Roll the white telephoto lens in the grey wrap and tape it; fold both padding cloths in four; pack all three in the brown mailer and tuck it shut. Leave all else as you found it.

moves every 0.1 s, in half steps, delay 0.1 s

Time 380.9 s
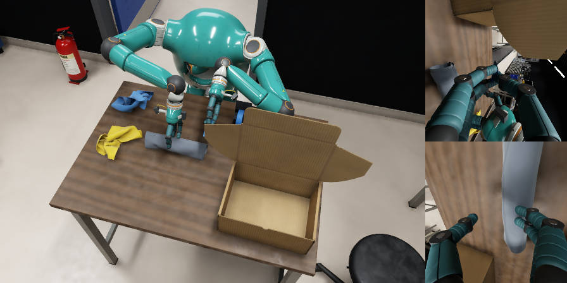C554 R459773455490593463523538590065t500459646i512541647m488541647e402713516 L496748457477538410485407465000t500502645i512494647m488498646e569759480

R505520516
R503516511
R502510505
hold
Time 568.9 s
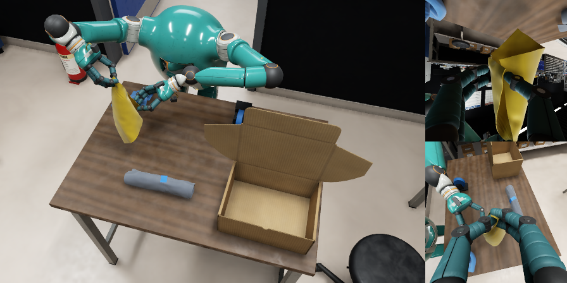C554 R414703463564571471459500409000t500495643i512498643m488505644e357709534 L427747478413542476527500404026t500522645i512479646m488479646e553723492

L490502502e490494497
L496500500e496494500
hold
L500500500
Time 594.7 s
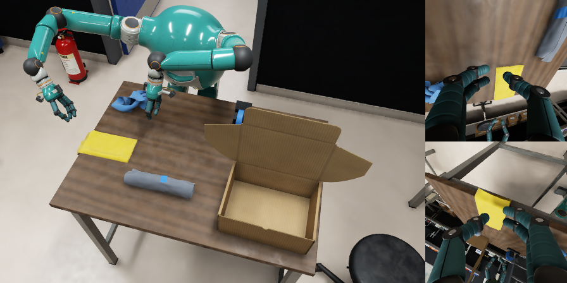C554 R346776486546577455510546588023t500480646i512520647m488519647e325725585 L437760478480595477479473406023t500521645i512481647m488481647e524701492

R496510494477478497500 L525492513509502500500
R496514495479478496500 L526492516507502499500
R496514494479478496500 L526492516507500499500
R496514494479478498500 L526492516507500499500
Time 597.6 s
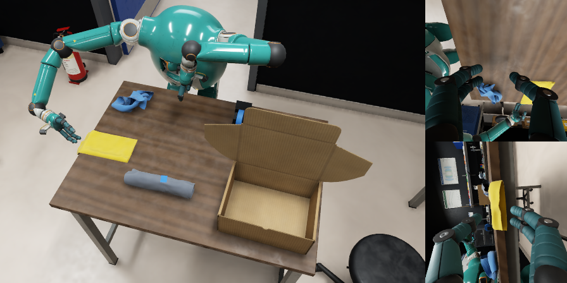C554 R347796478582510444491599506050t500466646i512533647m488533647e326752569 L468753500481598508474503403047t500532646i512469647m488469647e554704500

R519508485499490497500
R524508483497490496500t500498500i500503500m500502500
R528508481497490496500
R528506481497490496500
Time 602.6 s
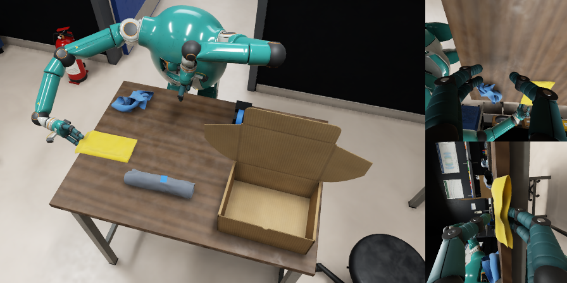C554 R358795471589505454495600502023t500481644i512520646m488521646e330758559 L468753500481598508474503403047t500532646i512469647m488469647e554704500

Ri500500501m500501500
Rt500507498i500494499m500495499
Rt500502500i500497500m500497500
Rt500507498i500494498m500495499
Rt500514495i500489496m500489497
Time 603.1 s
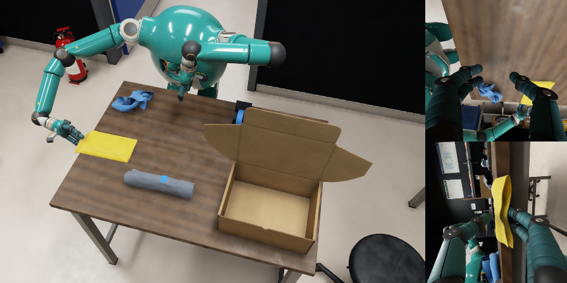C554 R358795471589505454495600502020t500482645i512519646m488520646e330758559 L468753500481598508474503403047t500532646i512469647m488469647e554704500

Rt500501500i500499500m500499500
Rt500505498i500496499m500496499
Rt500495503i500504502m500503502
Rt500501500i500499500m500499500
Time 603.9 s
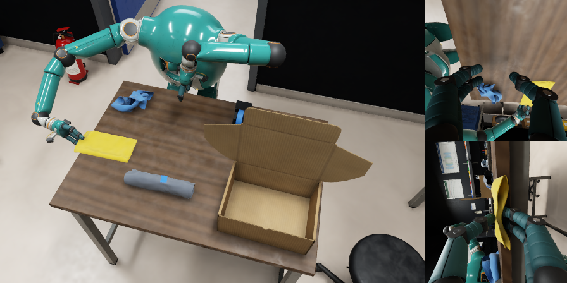C554 R358795471589505454495600502007t500489644i512513645m488513645e330758559 L468753500481598508474503403047t500532646i512469647m488469647e554704500

Rt500516492i500487495m500487495
Rt500519490i500484494m500484494
Ri500485494m500486494
Rm500486494
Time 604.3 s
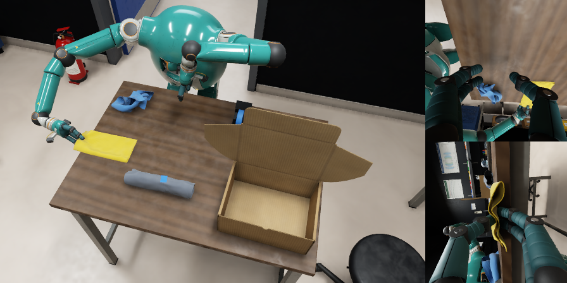C554 R358795471589505454495600502000t500494642i512509644m488509644e330758559 L468753500481598508474503403047t500532646i512469647m488469647e554704500

Rt500518490i500484493m500485493
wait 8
R500498500
R498496499501500503500
R498494499501500507500
R498492499503500508500
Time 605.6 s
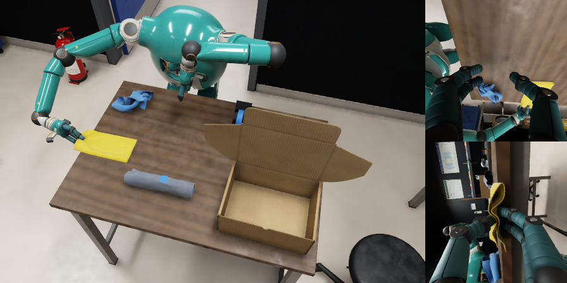C554 R358795471589506454494600503000t500495642i512509645m488509644e330757560 L468753500481598508474503403047t500532646i512469647m488469647e554704500

R497490501503500508500
R497490501503500511500
R499488502503500513500
R497486501503500515500
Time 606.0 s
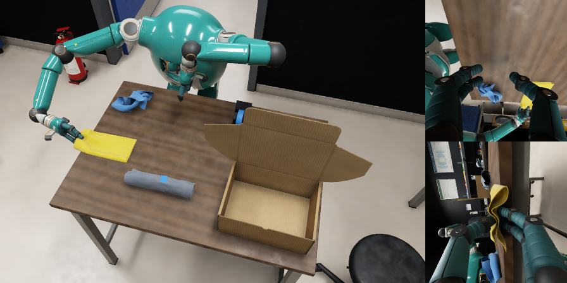C554 R357793471588513454488599504000t500495642i512509645m488509644e329753561 L468753500481598508474503403047t500532646i512469647m488469647e554704500

R497486501503500515500
R498484499503500515500e497464505
R500486500504500513500
R497484501504500513500
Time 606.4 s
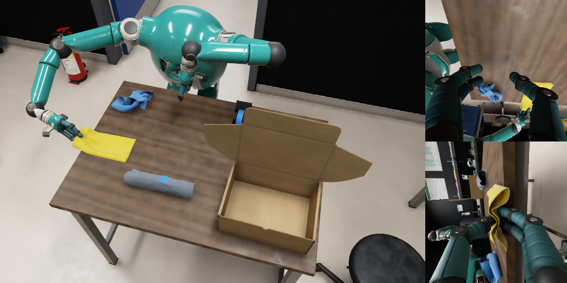C554 R357791471586522454478597506000t500495642i512509645m488509644e328747563 L468753500481598508474503403047t500532646i512469647m488469647e554704500

R497486501505500516500
R500484500503500515500
R500486500503500515500
R500488500503498515500
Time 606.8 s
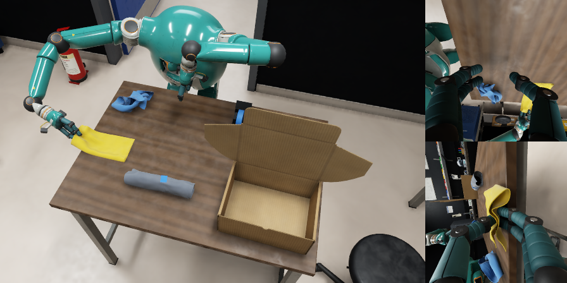C554 R357787471583534455466594510000t500495642i512510645m488509644e327741564 L468753500481598508474503403047t500532646i512469647m488469647e554704500

R500486500503498515500
R502486501506500514500
R500486500506500514500
R501486498503500515500
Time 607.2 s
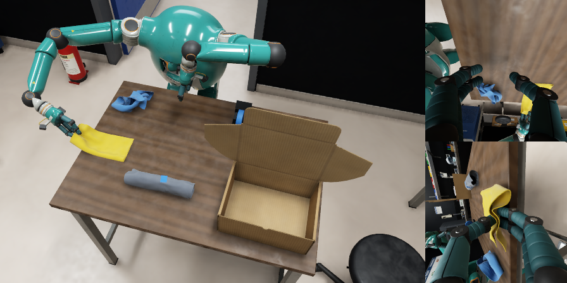C554 R357785471578545457456589512000t500495642i512510645m488509644e327737566 L468753500481598508474503403047t500532646i512469647m488469647e554704500

R503486499503500515500i500483492
R502486501503500515500
R500486500503500515500
R500486500504500513500
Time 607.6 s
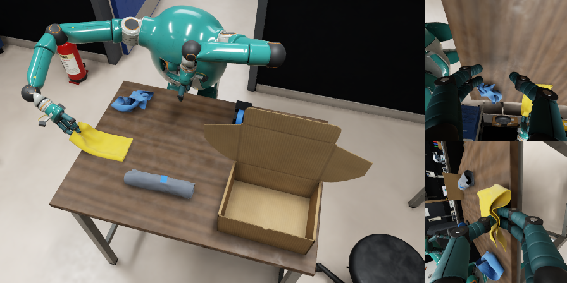C554 R357782471573554458446583515000t500495642i512510645m488509644e327733567 L468753500481598508474503403047t500532646i512469647m488469647e554704500

R503488499504500513500
R503488499503500515500
R503488499503500515500
R503486499503500515500
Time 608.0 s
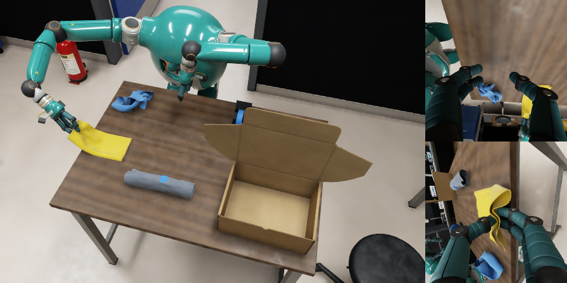C554 R357780471567562459439577517000t500495642i512510646m488509644e328729567 L468753500481598508474503403047t500532646i512469647m488469647e554704500

R501486498503500515500
R503488499506500514500
R503490499506500514500
R503488499503500515500
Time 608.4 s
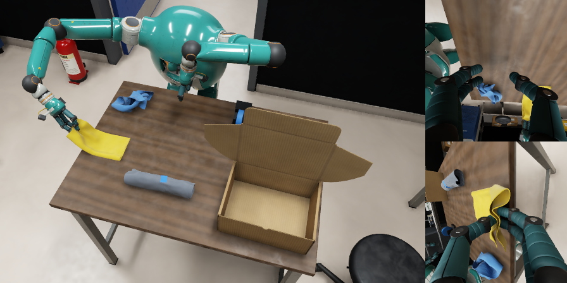C554 R357777471559571462430569519000t500495642i512510645m488509644e328726567 L468753500481598508474503403047t500532646i512469647m488469647e554704500

R504488500503500515500
R504490500503500515500
R505490498503500515500
R505488498504500513500
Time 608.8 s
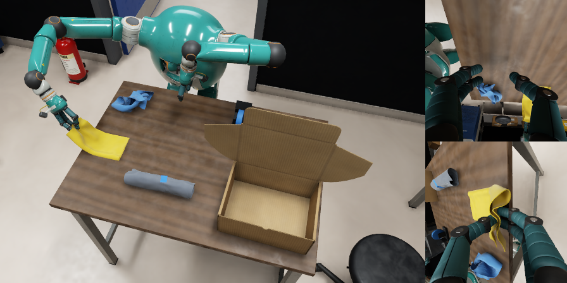C554 R358775471550578463423560521000t500495642i512510646m488509644e329724566 L468753500481598508474503403047t500532646i512469647m488469647e554704500

R508488497504500513500e509480487
R510486498503500515500
R513486497503500515500
R513490497505500516500
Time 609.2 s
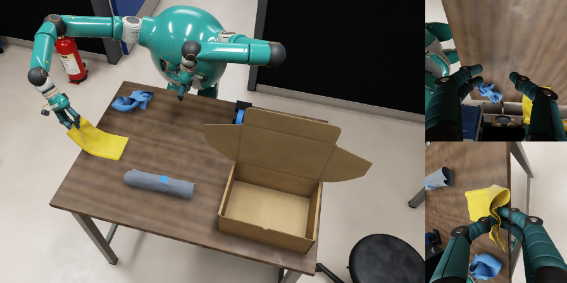C554 R359772470542584466417550523000t500495642i512510646m488509644e331720565 L468753500481598508474503403047t500532646i512469647m488469647e554704500

R513490496505498516500
R511490497504500513500
R513492497504500513500
R513494497503500515500
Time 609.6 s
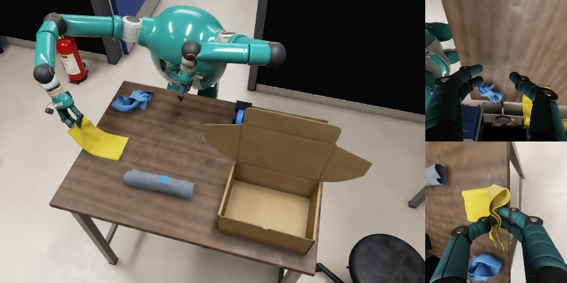C554 R361770470533589469412541524000t500496642i512510646m488509644e333717562 L468753500481598508474503403047t500532646i512469647m488469647e554704500

R513496496503500515500
R513498496503500515500
R513498496503500515500
R515500497503500515500
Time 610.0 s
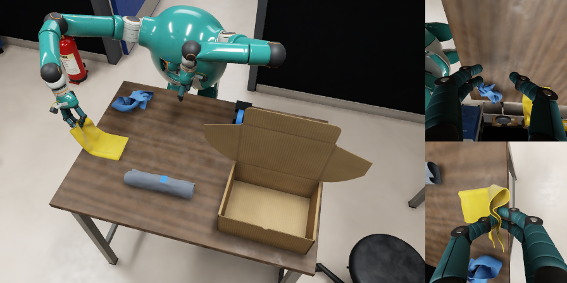C554 R364769469522593471408529525000t500496642i512510646m488509644e335714559 L468753500481598508474503403047t500532646i512469647m488469647e554704500

R515500497503500515500
R516500495506500514500
R518500496506500514500
R518500496503500515500
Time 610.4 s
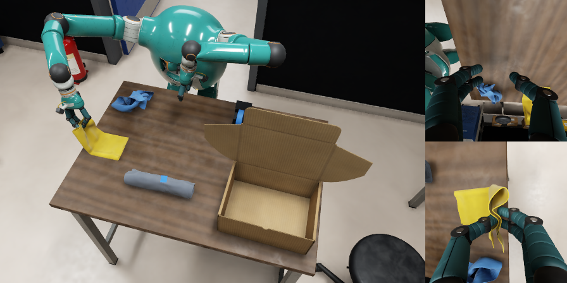C554 R367769469512596473405519526000t500496642i512510646m488509644e338712554 L468753500481598508474503403047t500532646i512469647m488469647e554704500

R518502496503500515500
R519502494503500515500
R519500494503500515500
R518500496503500515500
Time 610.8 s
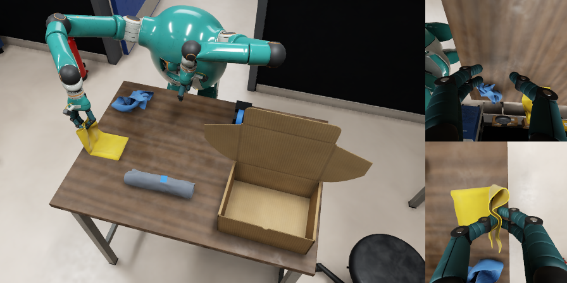C554 R371769467500597477404507526000t500496642i512510646m488509644e343710550 L468753500481598508474503403047t500532646i512469647m488469647e554704500

R518502496503500513500e523484481
R515504497503500511500
R513502496502500510500
R511502497503500508500
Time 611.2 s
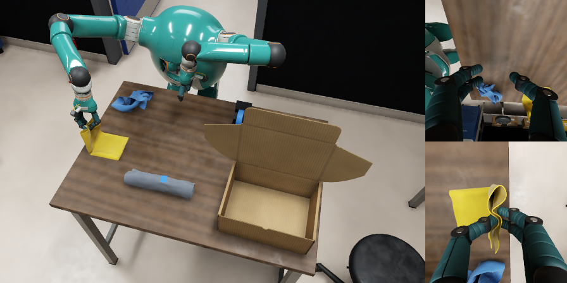C554 R374770467492597479404498526000t500496642i512510646m488509644e347707545 L468753500481598508474503403047t500532646i512469647m488469647e554704500

R507502499
hold
hold
hold
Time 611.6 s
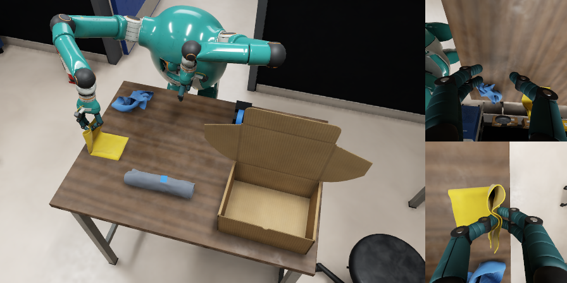C554 R376770466487597480404493526000t500496641i512510646m488509644e349706543 L468753500481598508474503403047t500532646i512469647m488469647e554704500

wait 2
R503500499499500502500
R504500497501500503500
R503500499
hold
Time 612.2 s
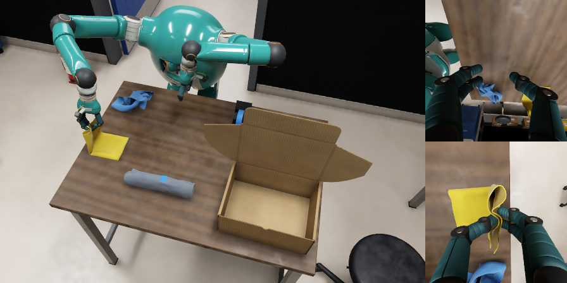C554 R376770466486597480404492526000t500496641i512510646m488509644e350706543 L468753500481598508474503403047t500532646i512469647m488469647e554704500

hold
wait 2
R503500499501500503500
R505500498
R508502497500500504500
